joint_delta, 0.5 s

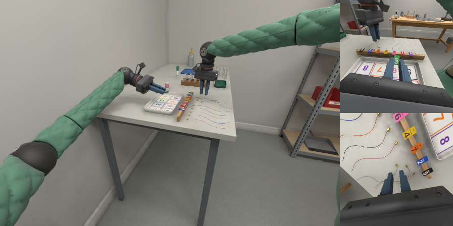R joints -38 132 29 90 124 -75 78, 805 -498 59, -1 2 -100, 85 52 0, 18. L joints 77 2 -57 60 130 -85 102, 835 -269 87, -56 -77 -30, -76 62 -17, 14. Torso joints 355. Camera 147 -38 343, 82 -32 -47, -37 -93 0

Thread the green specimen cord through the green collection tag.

R501503498508485509494500 L499497506485509470481496
